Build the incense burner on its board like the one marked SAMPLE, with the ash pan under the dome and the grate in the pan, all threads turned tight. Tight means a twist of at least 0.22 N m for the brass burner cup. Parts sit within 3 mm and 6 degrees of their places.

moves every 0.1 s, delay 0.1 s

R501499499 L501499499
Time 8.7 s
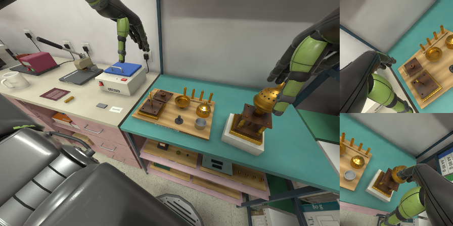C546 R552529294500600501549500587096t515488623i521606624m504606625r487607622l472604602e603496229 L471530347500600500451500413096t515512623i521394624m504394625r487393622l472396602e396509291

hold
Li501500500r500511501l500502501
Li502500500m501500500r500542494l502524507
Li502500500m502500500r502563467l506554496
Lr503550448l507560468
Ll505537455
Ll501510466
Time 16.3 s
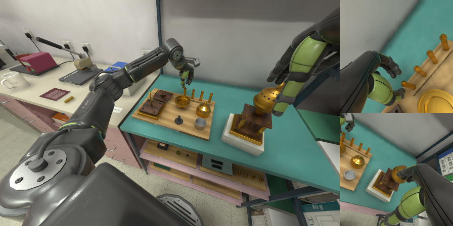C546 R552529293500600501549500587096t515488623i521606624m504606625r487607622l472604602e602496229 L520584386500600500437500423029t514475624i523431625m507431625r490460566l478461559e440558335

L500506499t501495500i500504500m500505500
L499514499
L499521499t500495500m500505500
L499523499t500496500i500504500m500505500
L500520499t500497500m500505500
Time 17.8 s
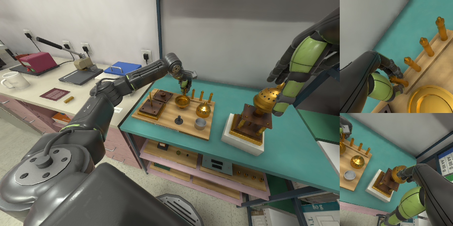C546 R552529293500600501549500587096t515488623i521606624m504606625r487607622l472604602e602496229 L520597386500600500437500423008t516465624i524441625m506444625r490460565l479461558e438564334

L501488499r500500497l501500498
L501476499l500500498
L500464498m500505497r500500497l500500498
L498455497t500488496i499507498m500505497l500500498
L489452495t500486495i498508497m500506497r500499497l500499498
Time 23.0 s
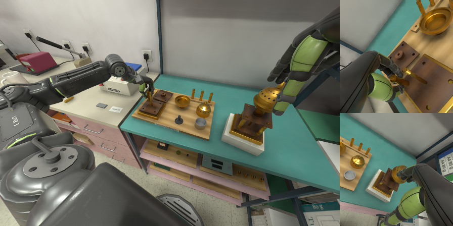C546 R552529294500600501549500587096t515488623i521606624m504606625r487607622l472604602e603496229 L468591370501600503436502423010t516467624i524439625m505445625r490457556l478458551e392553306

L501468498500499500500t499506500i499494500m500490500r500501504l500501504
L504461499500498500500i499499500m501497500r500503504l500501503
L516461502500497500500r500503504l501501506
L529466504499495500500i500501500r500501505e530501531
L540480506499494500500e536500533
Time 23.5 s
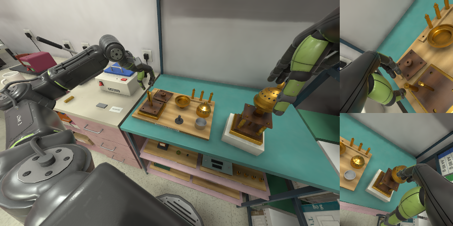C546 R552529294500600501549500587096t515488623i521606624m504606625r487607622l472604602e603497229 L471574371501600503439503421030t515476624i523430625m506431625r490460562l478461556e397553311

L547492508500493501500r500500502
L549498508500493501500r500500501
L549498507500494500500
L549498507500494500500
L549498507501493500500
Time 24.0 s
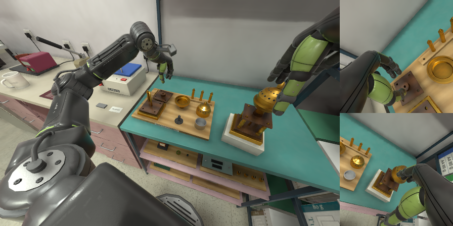C546 R552529294500600500549500587096t515488623i521606624m504606625r487607622l472604602e602496229 L496570375500600501449501414030t515476624i524431625m507431625r490460566l479461559e419553328

L549499507500493500500
L548499507500493500500
L547504507501493500500
L543511506501493500500
L530521504500495500500
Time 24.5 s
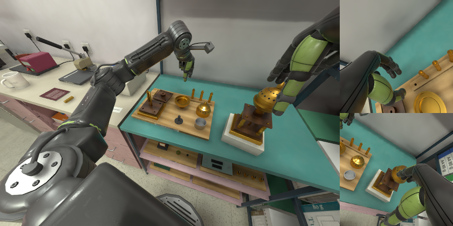C546 R552529293500600501549500587096t515488623i521606624m504606625r487607622l472604602e602496229 L522571380500600500461500408030t515476624i524431625m507431625r490460566l479461559e446552336

L517528502
L507526500501499499500e503510500
L501519499
L499509499500499500500
hold
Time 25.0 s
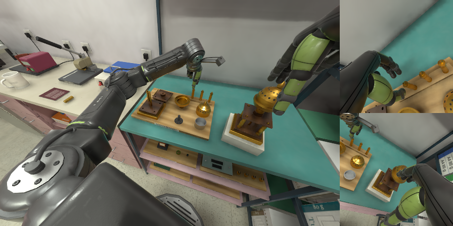C546 R552529293499600501549500587096t515488623i521606624m504606625r487607622l472604602e602496229 L532583382500600500466500406030t515476624i524431625m507431625r490460566l479461559e453556336

hold
hold
L500507499t500495500i500505500m500504500
L500515498
L500520498i500505500m500504500
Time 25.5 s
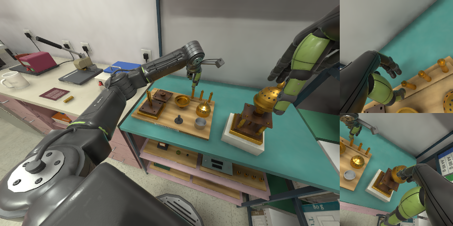C546 R552529293499600501549500587096t515488623i521606624m504606625r487607622l472604602e602496229 L532585382500600500467500406028t515475624i524432625m507432625r490460566l479461559e454557336

L499522499t500496500i500505500m500504500
L500520499t500496500i500505500m500504500
L500514499t500496500i500506500m500504500
L500506499t500496500i500506500m500504500
Lt500496500i500506500m500504500
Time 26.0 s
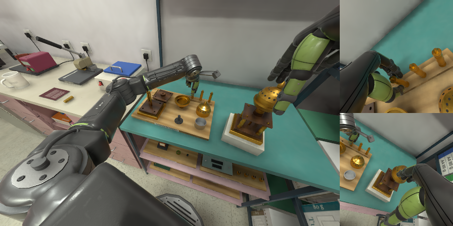C546 R552529293499600501549500587096t515488623i521606624m504606625r487607622l472604602e602496229 L532596382499600500467500406013t515468624i524440626m506439625r490460566l479461559e452563335

Lt500501500i500501499m500505500
Lt500499500i500503499m499500500
Lt501492498i499505499m500502499r500500499
Lt501485496i499507498m500503498r500500497l500500497
Lm500505498l501500497
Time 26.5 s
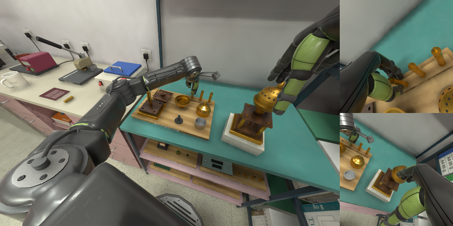C546 R552529293500600501549500587096t515488623i521606624m504606625r487607622l472604602e602496229 L532596382500600500467500406009t515467625i524444626m506441625r490460566l479461559e452563335

Li498508497m499506497r500500497
L500498499t502487496m499507497r500500497l501499497
L500489499
L500478499r500500497l500500498
L500465499t503486495r500500497l500500498
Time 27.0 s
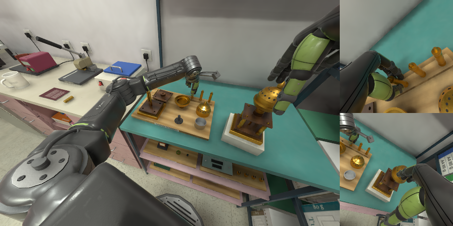C546 R552529293499600501549500587096t515488623i521606624m504606625r487607622l472604602e602496229 L532595382499600500467499406006t514465624i524445626m506442625r490460561l480460555e452563335

L498456498t502485495i498507497m500507497l500500498e503477502
L491453495501500500500t502484494i498508497m500508497r500499498l500499498
L481456492t502483494i498509497m500508496
L468471486501500500500l500499499
L457485482t502484494r499499499l500499499
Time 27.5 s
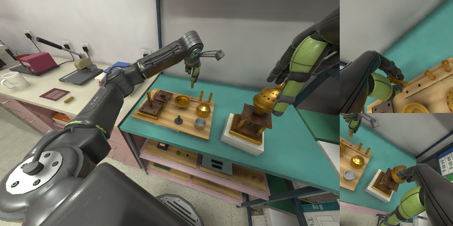C546 R552529293500600501549500587096t515488623i521606624m504606625r487607622l472604602e602496229 L528574380500600501467501406005t515464624i524445626m506442625r491459557l479460552e451553336

L452494481501500500500
L451498481501500500500
L451500481r500498499l500499500
L452501481501500501500e450500481
L456507481e453499478
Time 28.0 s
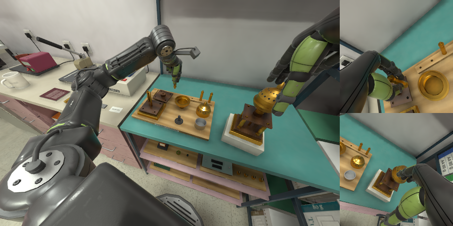C546 R552529293499600501549500587096t515488623i521606624m504606625r487607622l472604602e602496229 L502570371500600503467503406005t515464624i525446626m506442625r490458556l478458551e426554331

L461515483
L475526489500501500500
L489533494
L497529497
L500521499
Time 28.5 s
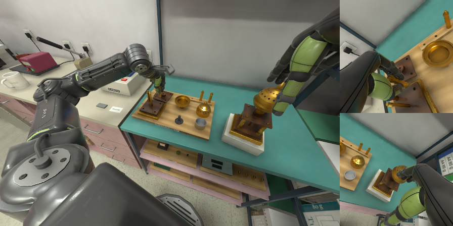C546 R552529294500600501549500587096t515488623i521606624m504606625r487607622l472604602e603497229 L486581364500600505466505406005t515464624i525446626m506442625r490457556l478458551e407556320

L501510499
hold
hold
hold
hold
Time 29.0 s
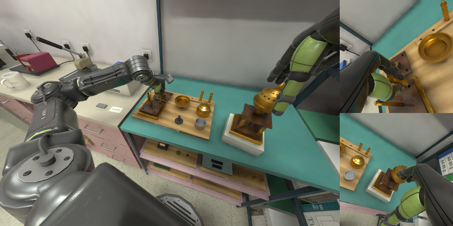C546 R552529294500600501549500587096t515488623i521606624m504606625r487607622l472604602e603497229 L485587364499600505466504406005t515464624i525446626m506442625r490457556l478458551e405558319

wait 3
L500499498501500499500
L500501498
L500502498500500499500t501484494i497510496
L501503498
L501504499
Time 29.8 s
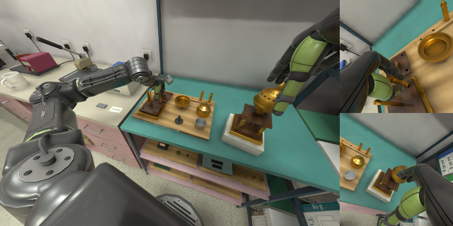C546 R552529294500600501549500587096t515488623i521606624m504606625r487607622l472604602e603497229 L485588364501600505466505406005t515464624i524446626m506442625r490457556l478458551e404558318

L501504499
L500505498
L500506498
hold
L500500499
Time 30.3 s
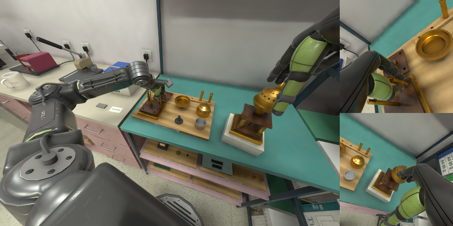C546 R552529294500600501549500587096t515488623i521606624m504606625r487607622l472604602e603497229 L485592363501600505466505406005t515464624i524446626m506442625r490457556l478458551e404558318

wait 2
Lt501492497i499505498m500504498
L501499499t500500501i500501500m500501500
L501498499t500502500i500498500m500498500
L500495498t500504500i500496500m500496500
L500487498t500510499i501486500m500489500r500501502l500501501
